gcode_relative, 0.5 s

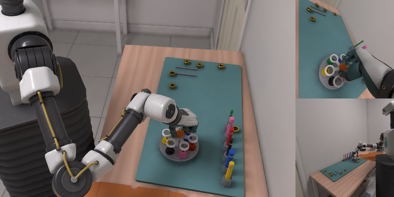R 423 -336 98, 0 0 -100, 97 24 0, 26, tips 18 27 124, 23 68 125, 6 68 125, -10 40 66, -21 39 60. Base. Camera 29 -974 970, 28 66 -69, 92 -39 0

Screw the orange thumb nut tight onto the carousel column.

G91 G1 X-0.6 Y-0.3 Z4.5 A0.0 B0.0 C4.8 S38.1
M100 (thumb) -3.8 -8.7 -0.2
M100 (index) -0.1 6.6 -0.1
M100 (middle) 0.0 6.3 0.0
